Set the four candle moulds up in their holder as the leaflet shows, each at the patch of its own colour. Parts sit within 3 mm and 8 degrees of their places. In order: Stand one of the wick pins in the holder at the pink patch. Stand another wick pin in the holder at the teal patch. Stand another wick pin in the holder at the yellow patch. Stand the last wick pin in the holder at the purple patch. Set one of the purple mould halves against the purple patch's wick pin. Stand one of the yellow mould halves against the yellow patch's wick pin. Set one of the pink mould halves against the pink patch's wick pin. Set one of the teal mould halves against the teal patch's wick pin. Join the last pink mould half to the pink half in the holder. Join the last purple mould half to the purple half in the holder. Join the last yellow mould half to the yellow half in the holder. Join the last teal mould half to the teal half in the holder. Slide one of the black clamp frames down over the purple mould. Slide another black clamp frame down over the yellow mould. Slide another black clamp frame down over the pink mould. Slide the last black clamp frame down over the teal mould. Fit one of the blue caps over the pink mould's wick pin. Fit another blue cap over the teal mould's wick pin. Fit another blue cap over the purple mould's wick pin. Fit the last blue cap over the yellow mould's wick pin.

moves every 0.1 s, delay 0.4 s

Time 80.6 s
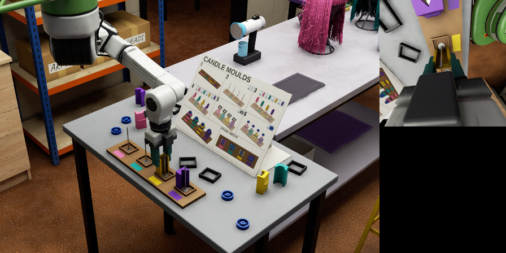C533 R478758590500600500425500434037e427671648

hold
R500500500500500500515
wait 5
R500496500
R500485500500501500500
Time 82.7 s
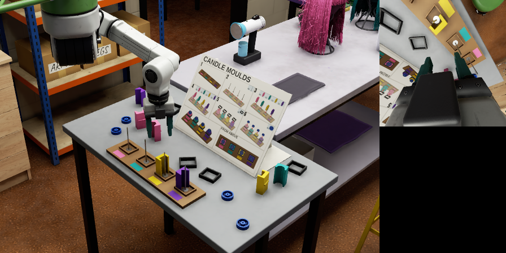C533 R476742608500600500401500489056e414653652

R496507537500536500500e485502496
R495507537500536500500e489499497
R496507535501535499500e488503496
R496506532501531499500e492505496
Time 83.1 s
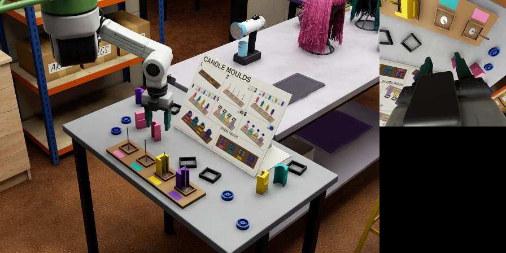C533 R475745624500600500408500540056e404654650

R497505526500526500500e497500499
R498503518500518500500
R499502510500511500500
R499501505500505500500
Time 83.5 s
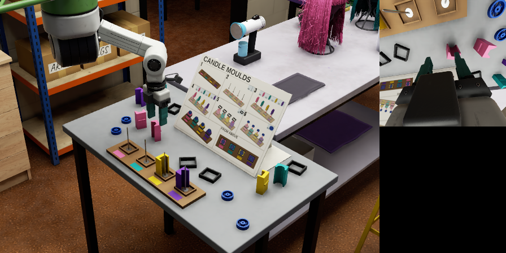C533 R473748639500600500439500579056e398655648

R500500502500502500500
hold
hold
hold
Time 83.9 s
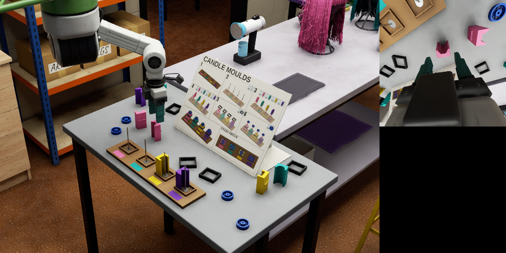C533 R472749645500600500459500591056e397654648

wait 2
R500509500
R500518500
R500523499
R500523499501500500460
R500518500501500500460
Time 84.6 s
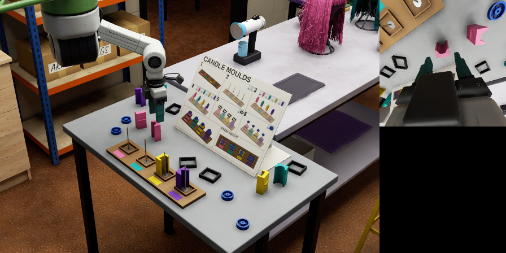C533 R472749646500600500460500592056e397654648

R500512500500500500460
R500505500500500500460
R500501500500500500460
R500499500500500500462
